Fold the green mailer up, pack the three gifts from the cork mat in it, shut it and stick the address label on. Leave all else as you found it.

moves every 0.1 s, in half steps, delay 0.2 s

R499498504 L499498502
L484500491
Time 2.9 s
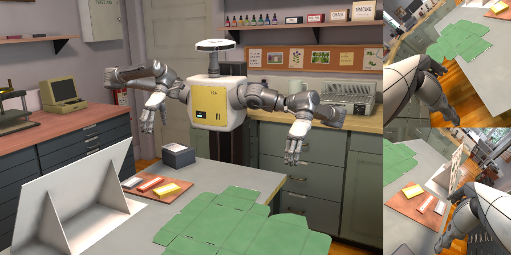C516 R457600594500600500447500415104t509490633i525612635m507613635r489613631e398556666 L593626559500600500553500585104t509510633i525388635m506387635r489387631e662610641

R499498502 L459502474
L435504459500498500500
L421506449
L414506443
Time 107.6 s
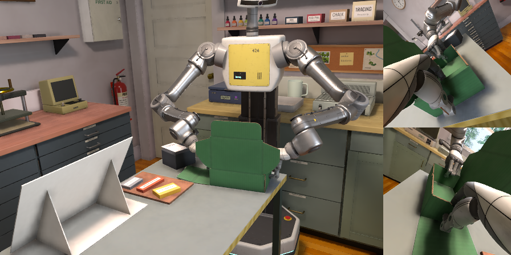C516 R517648583528596492573473438000t519545622i519561624m507549568r489546560e454598682 L564645560470595508589531466016t515476623i521444619m506445575r489453560e664587600

Lt500499500i499496502m501509505r500502510
Li500502501m500508504r500501509
Lt500496500m500508504r501500510
Lt500497500m500507503r501500511
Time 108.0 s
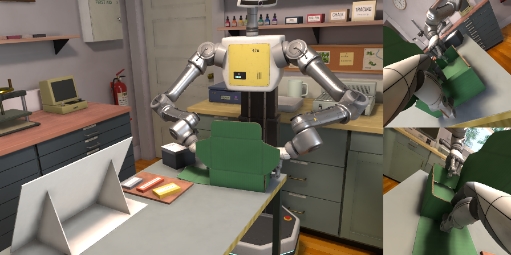C516 R517648583528596492573473438000t519545622i519561624m507549568r489546560e454598682 L564644560469595508589532466028t515481622i517422623m507450578r489456566e664587600

L509526498t500497500r500500511
Lt501496500r500499510
Lm500504502
Lt501495499r500499506
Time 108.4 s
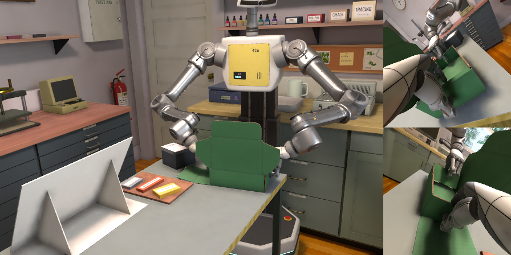C516 R516648583528596492573473438000t519545622i519561624m507549568r489547560e454598682 L564643560470595508589531466023t515479623i517424623m507455580r489457574e664587600

Lt501494499m500504503r500502503
Lr500501498
Lt501493499m500504504r500501496
Lt501492499r500501495
Lm500503504r500501495
Lt501491499r500501495
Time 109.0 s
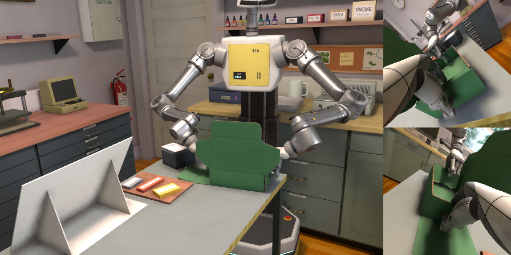C516 R516648583528596492573473438000t519545622i519561624m507549568r489547560e454598682 L564643560471595508589530465023t515479622i517424623m507454579r489456578e664586599

Lm500503505
Lt502490499r500502496
Lr500502496
Lt502489499r500502495
hold
Lt502488499r500503495
Lt502488499m500503504
Lt502487498
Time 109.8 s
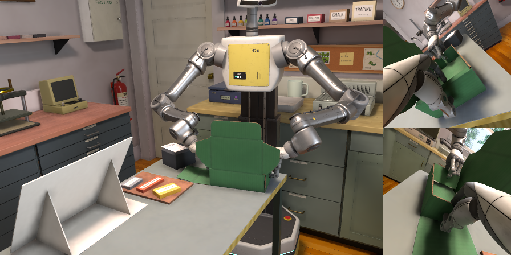C516 R516648583528596492573473438000t519545622i519561624m507549568r489547560e454598682 L564643560471595508589530465023t515478622i517424623m507454579r489455573e664586599

L509528498m499502504
L508530500t502487498r501503498
L506532500t502486498
L506534500
L504534501t503485497m500503503
L504536501r501504499
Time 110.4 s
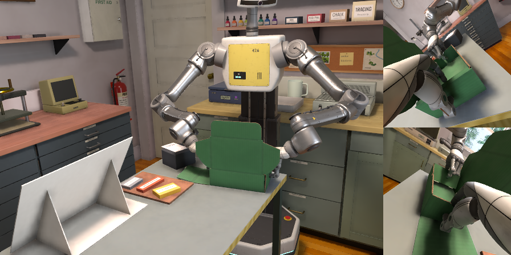C516 R516648583528596492573473438000t519545622i519561624m507549568r489547560e454598682 L564644560471595508589530465023t515478623i517424623m506454580r489456570e664586599

Lt503484497m501503503
Lm501502503
Lt503483497r501504500
Lt503482497
L506534502r501504501
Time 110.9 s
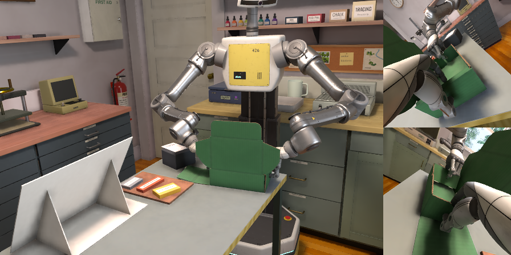C516 R517648583528596492573473438000t519545622i519561624m507549568r489546560e454598682 L564644560472596508589529465024t515479622i517424623m507454580r489456570e663586599

L508524500506498500500t503481497
L513512499504500493500t503480497
L515500498503500490500m500502502r500504501
L516492496501498488500t502488497i500501500m500501500r500502500
L511494499497498481500t501498498i501505500m500500497r499499500
